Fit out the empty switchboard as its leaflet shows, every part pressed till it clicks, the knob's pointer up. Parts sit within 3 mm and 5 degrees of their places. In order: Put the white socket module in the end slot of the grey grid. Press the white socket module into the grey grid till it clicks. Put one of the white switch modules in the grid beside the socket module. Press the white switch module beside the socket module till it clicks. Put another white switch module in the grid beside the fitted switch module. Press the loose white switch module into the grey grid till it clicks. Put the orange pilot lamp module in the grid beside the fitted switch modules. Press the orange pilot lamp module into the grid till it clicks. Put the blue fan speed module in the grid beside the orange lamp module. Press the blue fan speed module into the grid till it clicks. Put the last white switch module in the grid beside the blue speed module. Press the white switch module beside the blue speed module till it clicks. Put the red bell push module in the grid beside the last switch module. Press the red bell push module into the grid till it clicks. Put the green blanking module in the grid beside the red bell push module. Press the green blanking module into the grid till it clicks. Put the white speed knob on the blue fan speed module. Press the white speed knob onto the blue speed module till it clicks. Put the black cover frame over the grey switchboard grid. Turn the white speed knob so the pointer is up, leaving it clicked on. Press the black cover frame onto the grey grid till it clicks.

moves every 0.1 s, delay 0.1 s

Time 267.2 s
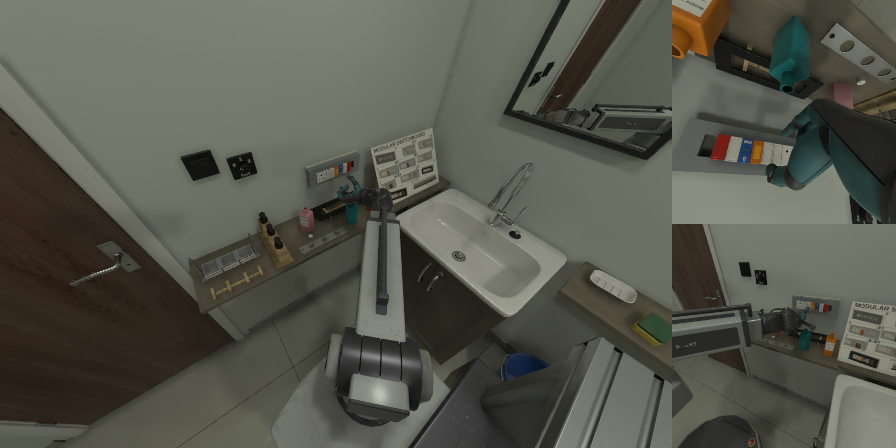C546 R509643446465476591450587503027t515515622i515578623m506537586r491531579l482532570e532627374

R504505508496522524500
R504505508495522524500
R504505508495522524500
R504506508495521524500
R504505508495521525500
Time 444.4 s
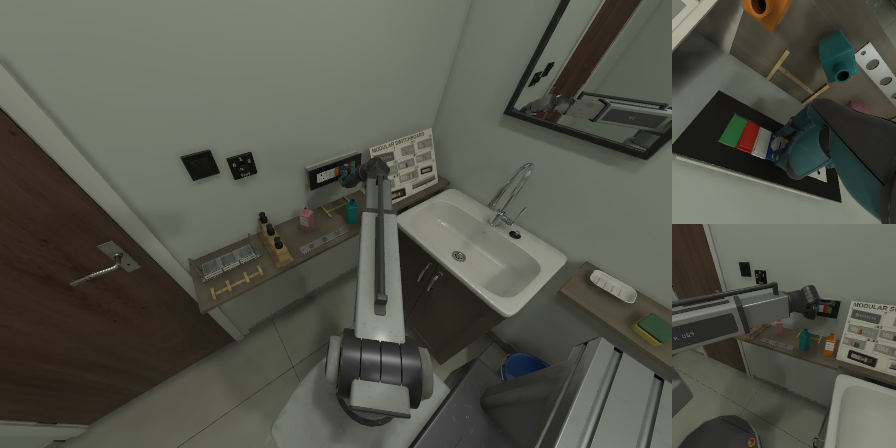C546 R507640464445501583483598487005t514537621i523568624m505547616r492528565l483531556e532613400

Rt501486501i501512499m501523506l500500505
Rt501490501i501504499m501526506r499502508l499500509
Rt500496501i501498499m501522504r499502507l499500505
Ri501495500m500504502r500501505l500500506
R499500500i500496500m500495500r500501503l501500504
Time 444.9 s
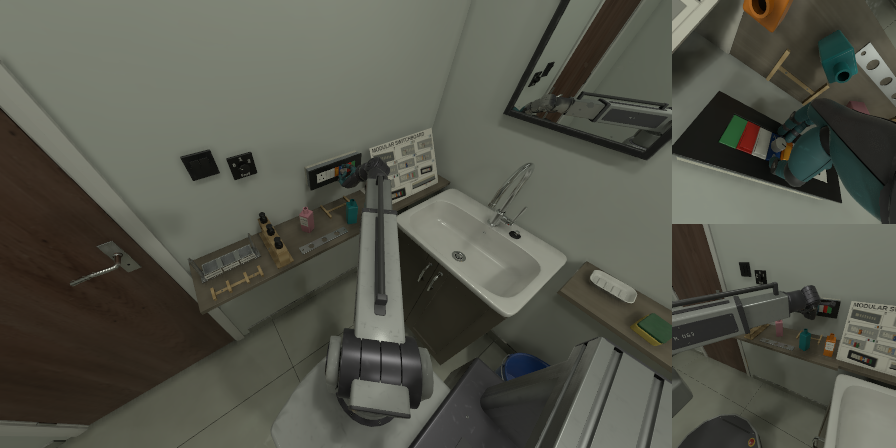C546 R507640464445501583483598487035t515525622i523575623m506575622r492530573l482531564e532613400

Ri500497500r500501503l500502505
R500500500t500498500i500499500m500498500l500501503
R501500497503500495500i500501500
R503500495507500490500i500501500m500501500l500501502
R502502495508500488500
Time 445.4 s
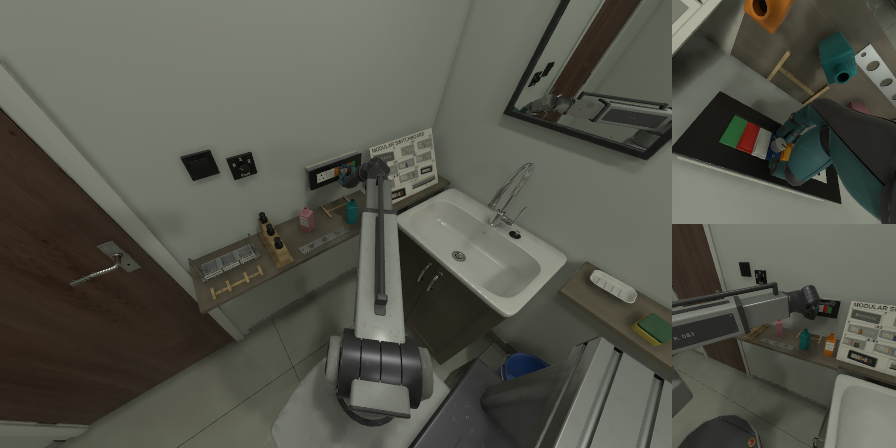C546 R507640464445501583486598489033t515524622i524571623m506571623r492531578l482532569e531613399

R502504497508500488500
hold
hold
R499500501500500499500
hold
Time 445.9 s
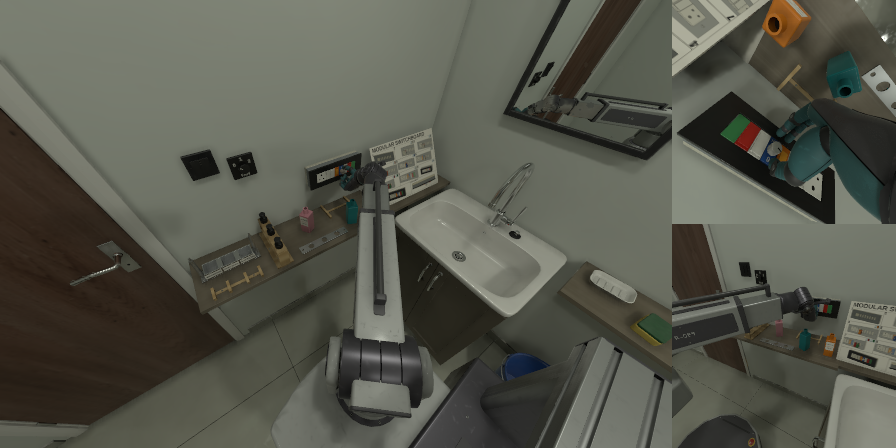C546 R508641462445501583501600499034t514523622i524572623m506572623r492531578l482532570e529614394

hold
hold
Rt500496501i499505501m500497499
Rt500487502i497515500m499488495
Rt501476501i496524497m499474482
Rt501473499i495525495m500471473
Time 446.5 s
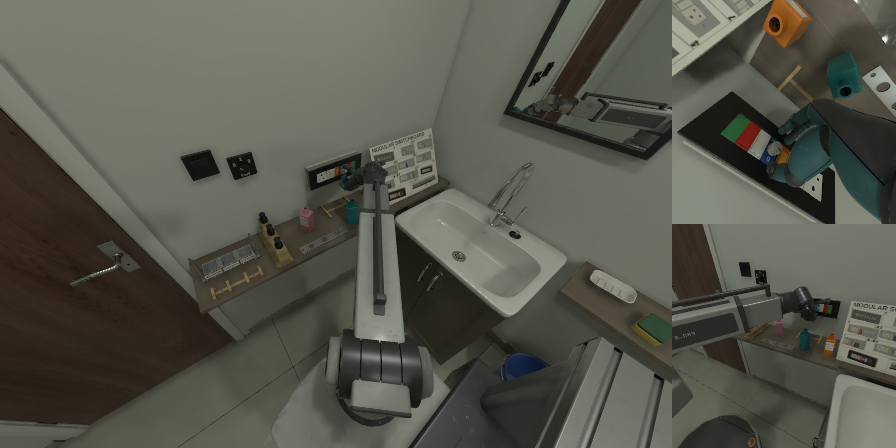C546 R508641462445501583502600499043t514515624i522582624m505564619r492531578l482532570e529614394

Rt500479498i494517495m501480473
Rt500489498i496508497m501491485
Ri498502499m500496493
Rm500498495
Rt500502500i500499501
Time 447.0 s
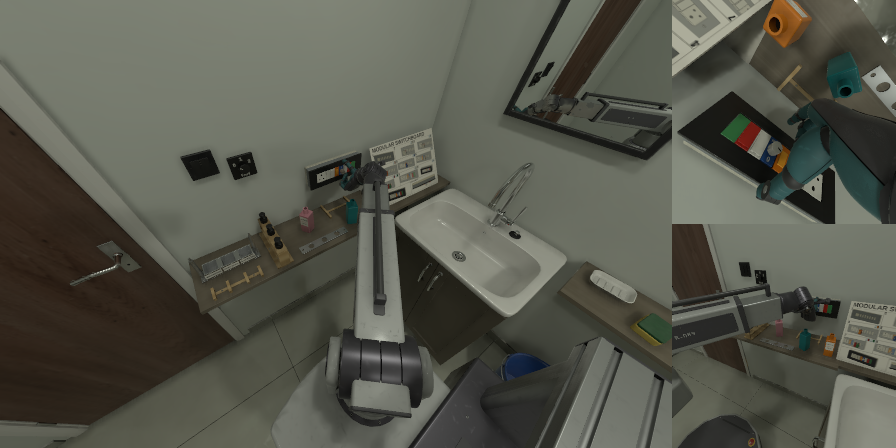C546 R508641462445501583502600499065t515490622i516603618m506537590r492531578l482532570e529614394

Rt500506500i500495501
Rt500509500i500493502
Rt500510500i500491502
Rt500510500
Rt500511500
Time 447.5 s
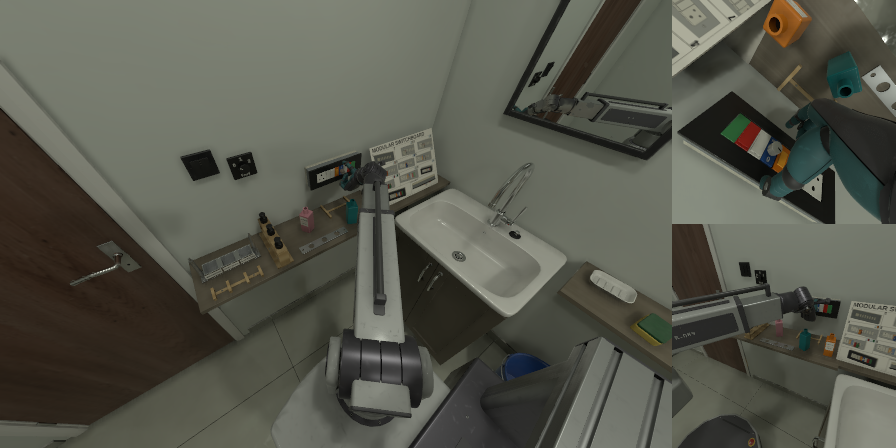C546 R508641462445501583502600499050t515501622i516595621m506536587r492531578l482532570e529614394

Rt500511500i500497501
Rt500509500i500494501
Rt500506500i500492502
Rt500504500i500490501
Rt499503500i499489501
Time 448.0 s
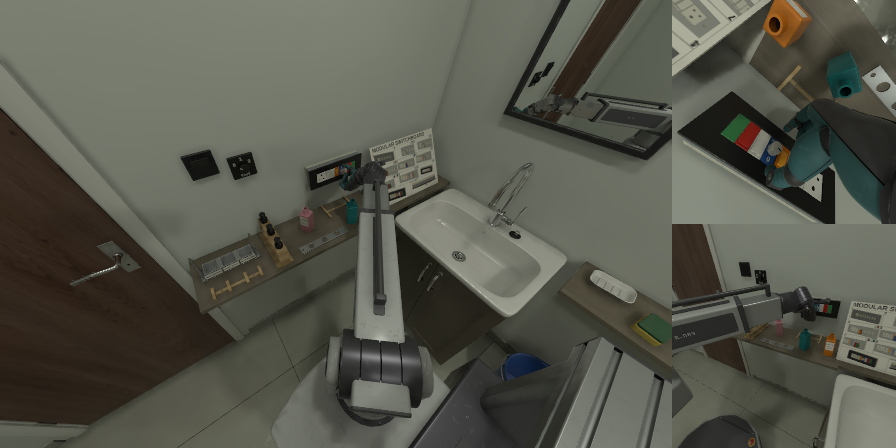C546 R508641462445501583502600499032t515514622i516586623m506536587r492531578l482532570e529614394

Rt500503500i499489500
Rt500504500i500489500
Rt500505500i500493500
Rt500506500i500494500
Rt500506500i500496500
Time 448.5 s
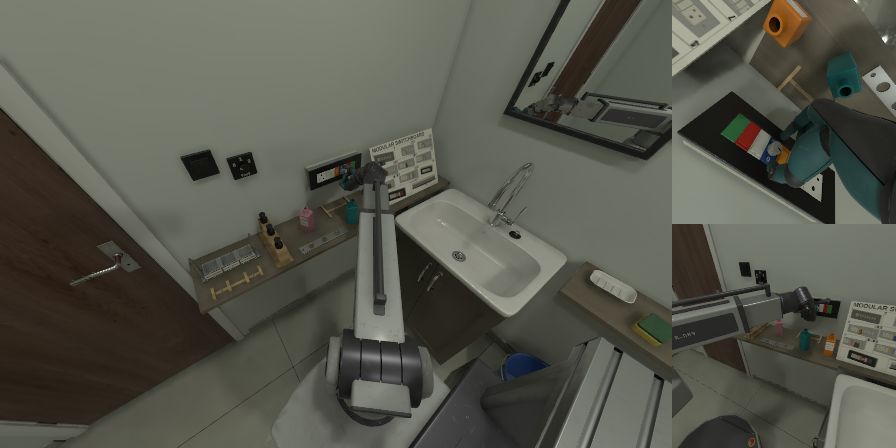C546 R508641462445501583502600499018t515520622i515571623m506536587r492531578l482532570e529614394

Rt500503500
Rt500504500
Rt500503499i500495499
Rt501510497i501489498m501499497r500499497l501500498
Rt500501500i500501500m501500500r499500500l500500501
